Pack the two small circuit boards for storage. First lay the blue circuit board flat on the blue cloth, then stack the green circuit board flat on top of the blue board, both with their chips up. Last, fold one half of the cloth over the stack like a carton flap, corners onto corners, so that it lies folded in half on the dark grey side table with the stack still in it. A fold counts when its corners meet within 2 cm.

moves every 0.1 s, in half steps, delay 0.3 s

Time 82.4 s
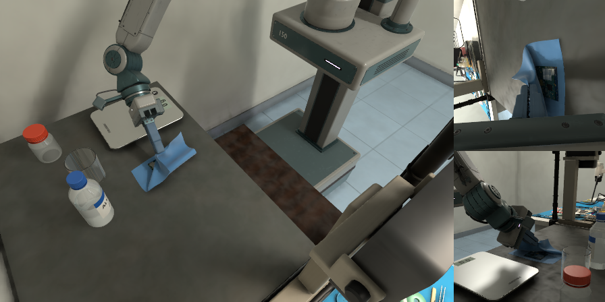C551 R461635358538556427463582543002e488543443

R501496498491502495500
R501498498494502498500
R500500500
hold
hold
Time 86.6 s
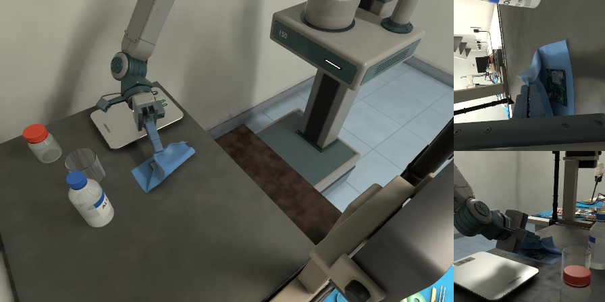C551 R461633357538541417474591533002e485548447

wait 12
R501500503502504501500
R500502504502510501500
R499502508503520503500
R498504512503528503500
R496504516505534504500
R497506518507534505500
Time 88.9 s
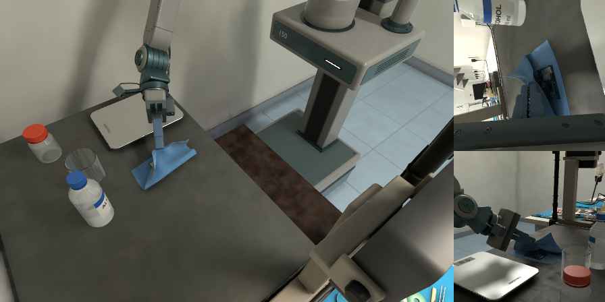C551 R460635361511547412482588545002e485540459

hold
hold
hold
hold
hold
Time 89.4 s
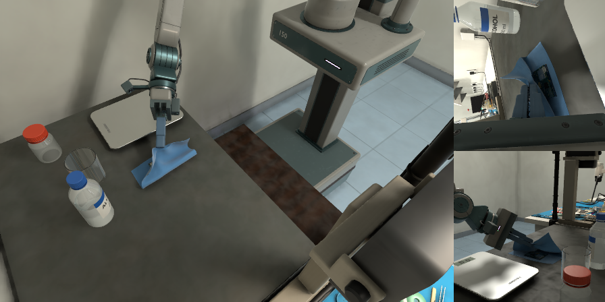C551 R460635362502549413485586548002e485540465

hold
hold
hold
hold
hold
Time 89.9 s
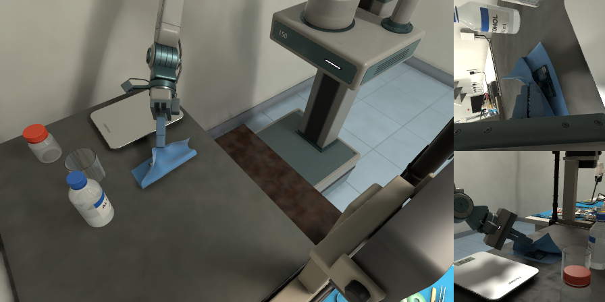C551 R460635362502549413485586548002e485540465

hold
hold
hold
hold
hold
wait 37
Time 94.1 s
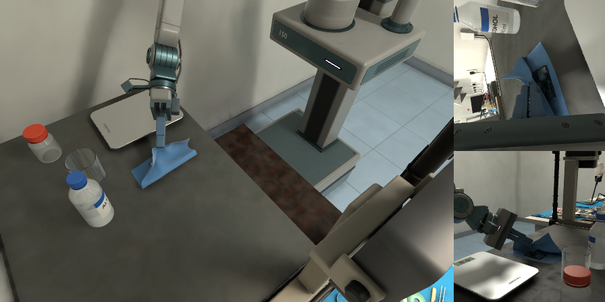C551 R460635362502549413485586548002e485540465

R500506500504498500500
R497512501512496502500
R495516502518494504500
R494518504522492504500
R494516504520492503500
R497512501514496503500
R497506501
R499502502504500501500
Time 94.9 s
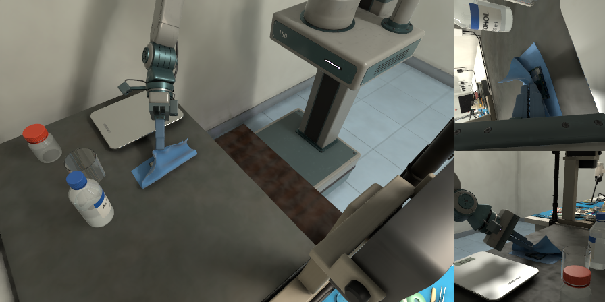C551 R459638363504557418481581556002e486537458

hold
hold
hold
hold
hold
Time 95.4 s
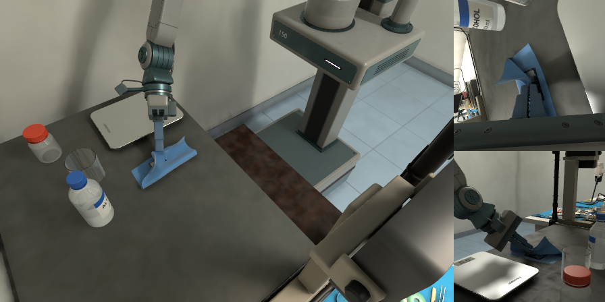C551 R459640363504563423479576561002e488534453

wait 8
R500500500500500500514
R500500500500500500510
hold
hold
R500500500500500500508
hold
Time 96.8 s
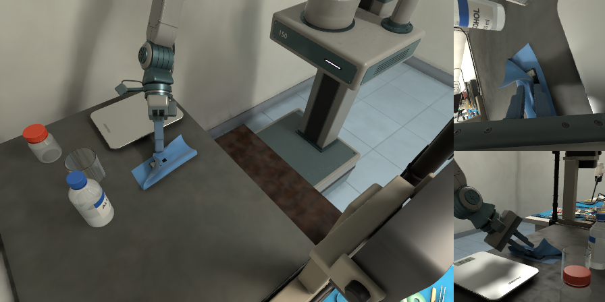C551 R459640363504563422479576561012e488534453

hold
hold
R500498500500500500503
R499496504502498501500
R498494512507496505507
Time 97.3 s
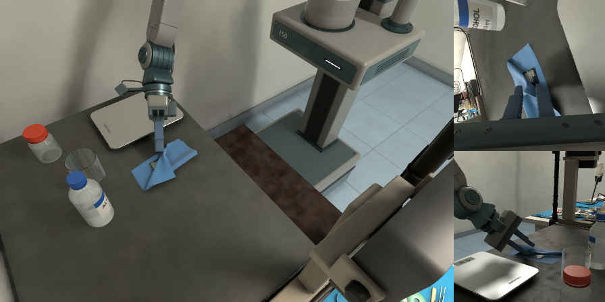C551 R459640363504563422479576561020e488534453

R496488522513494511500
R495482530517492517508
R497478531521490523500
R503478527523490524507
R510476519525490524500
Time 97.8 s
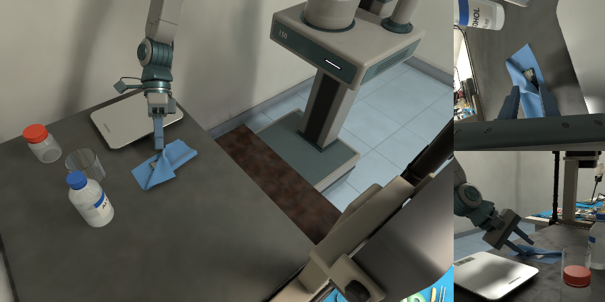C551 R458638366503568426473572564038e490528452

R517474511525488524508
R523472500525488524500
R529472496525488524507
R530472494527490525500
R532472495528490523508
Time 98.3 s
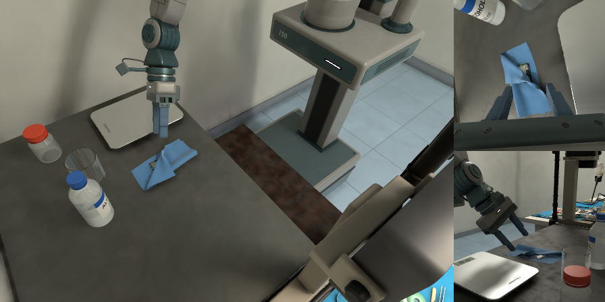C551 R460633371495580440456552573053e497517447

R530470494526488522500
R530468494525488524505
R527470497525490524500
R525472495522490521500
R519478494517492517500
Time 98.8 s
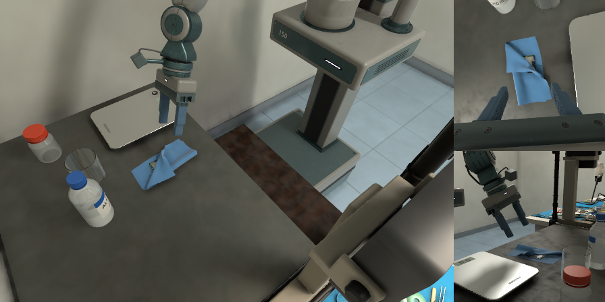C551 R469626370481589459438522576073e518501429

R513486499513496511500
R506492500
R503498499504500501503
hold
hold
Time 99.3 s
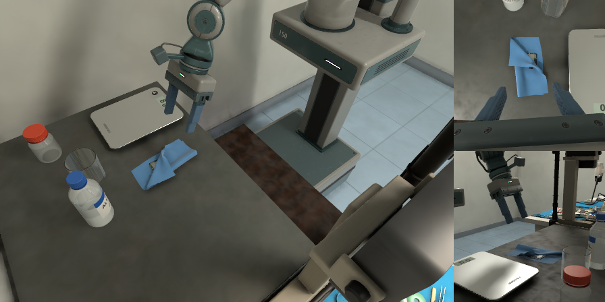C551 R474621369470591471432501573073e535497417

hold
hold
hold
R500506494503494499496
R499512485507488498488
R495522473510480495500
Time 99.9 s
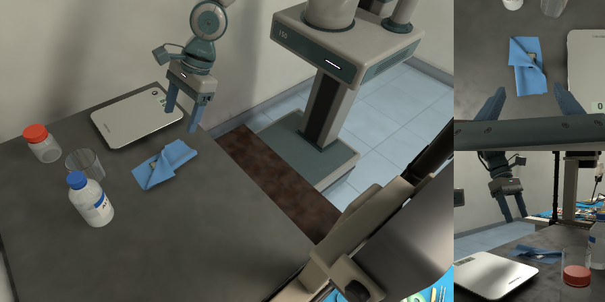C551 R474621369469591471432500573076e535497416

R494528466515474495491
R491534460517470494500
R493536457517468494492e503556446
R493536457517468494500e500560449
R493536457518468492491e495562456
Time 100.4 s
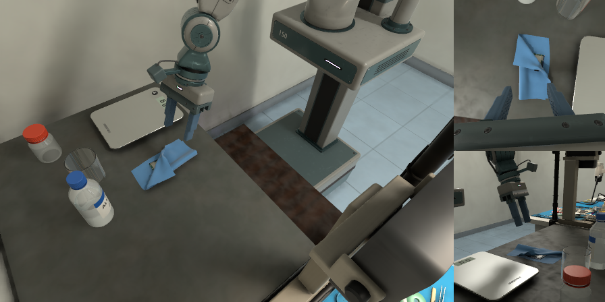C551 R473626363476594475422497562055e536502410

R492536459520468492500e489564462
R492538463519470494493e487564465
R495540466517470494500e486564469
R497538473515472495497
R496532482512480496500
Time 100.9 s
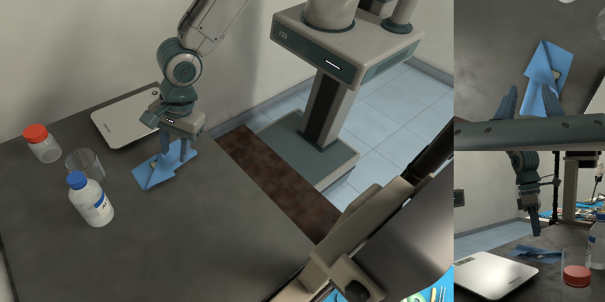C551 R471636352489598487406494534031e534521396

R498520489508486496500
R500510494
hold
hold
hold
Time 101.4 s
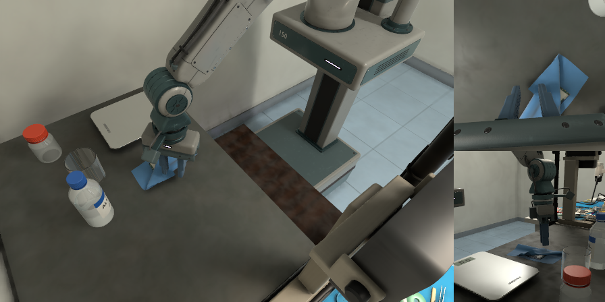C551 R471643347494600494402495518028e532531392

R498504499
R498514499
R499522497
R501520498
R500514500
R499510502
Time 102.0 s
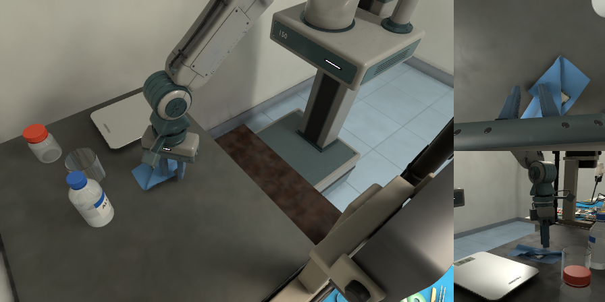C551 R471645347494600494402495518028e531533391

R500508500
R500506500
R498504499500500500496
R496502500
R492502504500500500492
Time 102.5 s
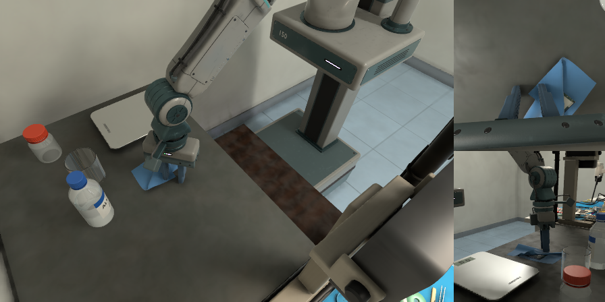C551 R471648347494600494402495518028e531535391

R488502504
R488502504499500502492
R489502502
R491504501500500500495
R491504501
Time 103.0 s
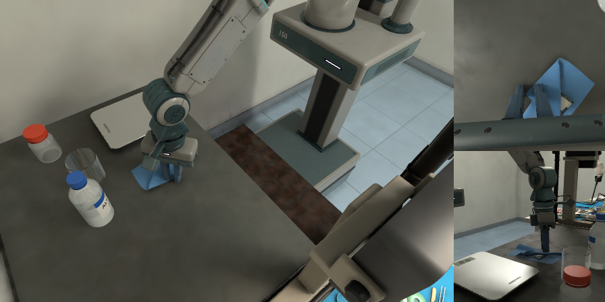C551 R469648347494600494402495518006e530536391

R493504502
hold
R499506502
hold
hold
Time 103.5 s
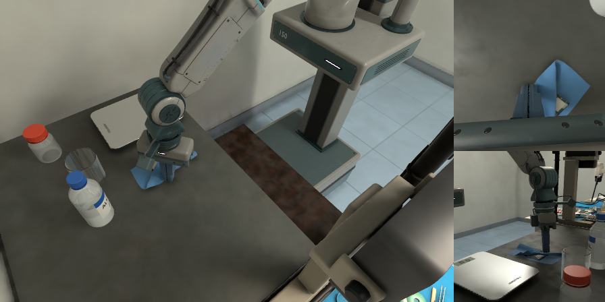C551 R467648347494600494402495518001e528537392

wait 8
R497494501500500496500
R495484502499500491500
R490476503499500487500
R489472502497500484500
R487476501497500486500
R489482502498500489500
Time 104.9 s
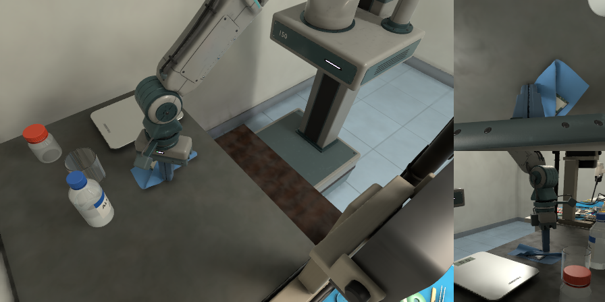C551 R467647347496600493402497518001e527536393

R493490502499500491500
hold
R499500502
hold
hold
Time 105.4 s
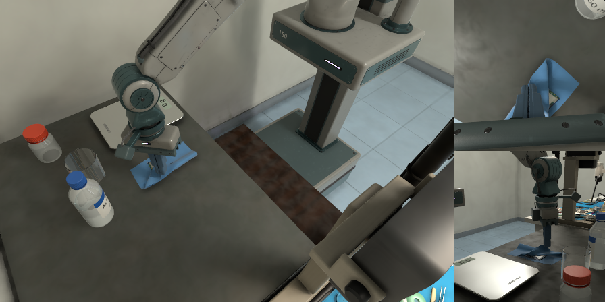C551 R464641348508599492402509518001e521538397

hold
R483494500495498502500
R467490503490494503500
R452490503486492503500
R449496505484492503500
R451504501482492504500
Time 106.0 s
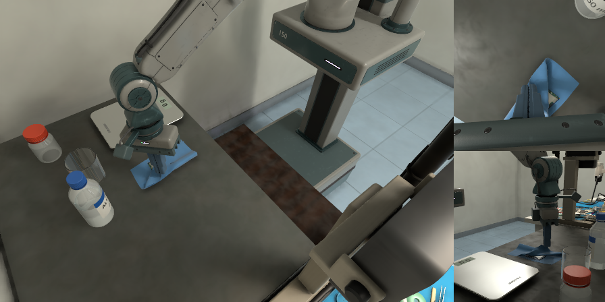C551 R462641348507599490402508517001e519537398

R452514502482492504500
R460520500484492503500
R470524502487492501500
R476522502489494502500
R482522504491496501500
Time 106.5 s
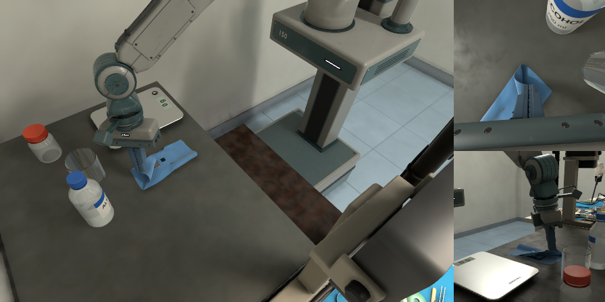C551 R450641348505597476401507509001e510542405

R489514502494498500500
R496506500
hold
hold
hold
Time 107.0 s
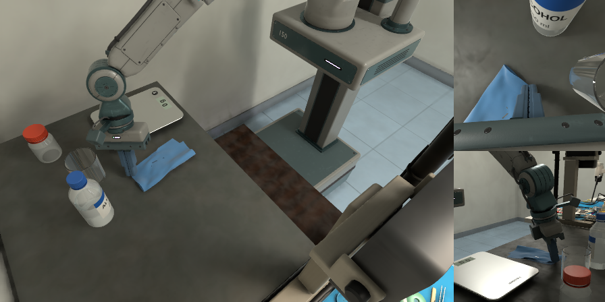C551 R445646349506595469400507504000e505546408

hold
R500500500499500502514
R500500500500500500511
R500500500500500500500
hold
R500500500500500500504
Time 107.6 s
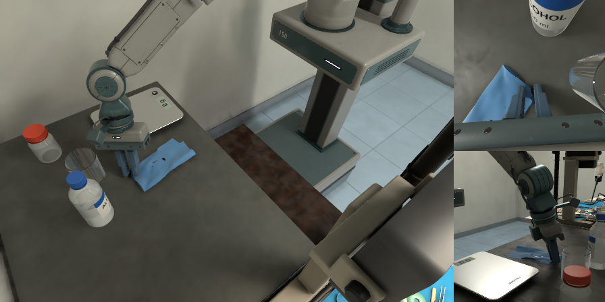C551 R445646348505595469400507504012e505546408

hold
hold
hold
R500496500500500500505
R496484500499506502500
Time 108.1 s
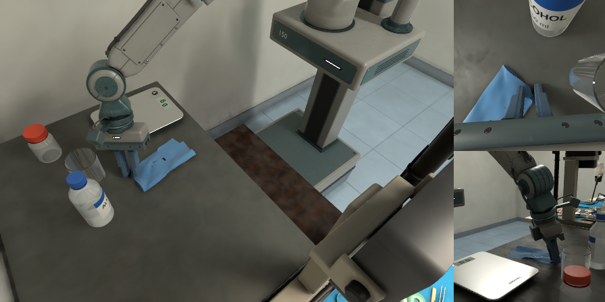C551 R444646348505595469400507504016e505546408

R495468502499514504510
R503454510496526505500
R518448520496534505511
R539450532496538505500e549396501
R556456538495538507510
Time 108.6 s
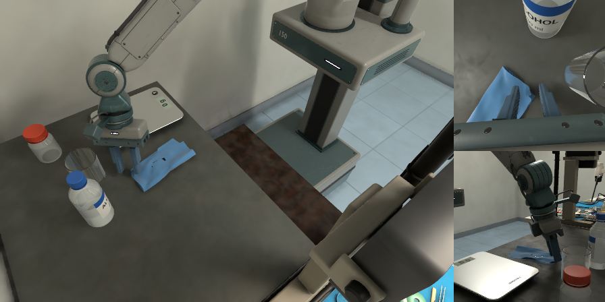C551 R444641349501595467401505514031e507539409

R566462540495540507500
R568462542495540507511
R568464542496540505500
R566464541496540505509
R562466540496538505500
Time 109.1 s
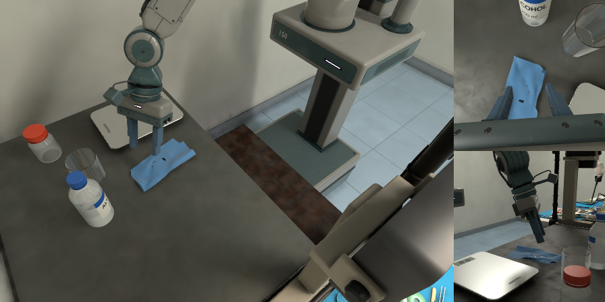C551 R456631357486593466410502543062e517518410

R557468536496534505504
R545476527499526504500
R531484520499518502500
R514492509
hold
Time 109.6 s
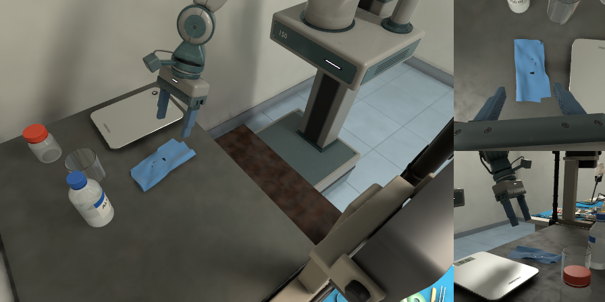C551 R472622368470591470429500570076e534498416

R500500500
hold
hold
R493516508506498496491
R484534515510496489474
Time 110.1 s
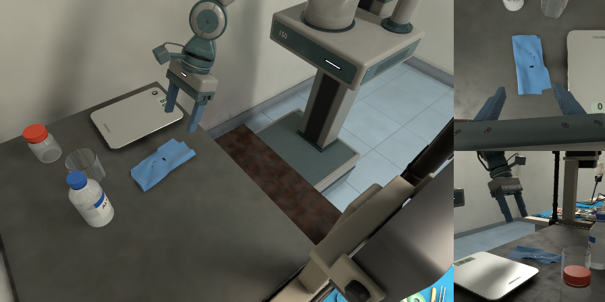C551 R474621369469591471432500573076e536497416

R473556526517494483500
R466570534524492477483e474574443
R465578536526490476500e468590441
R469578531526492476493
R478562524520494482500
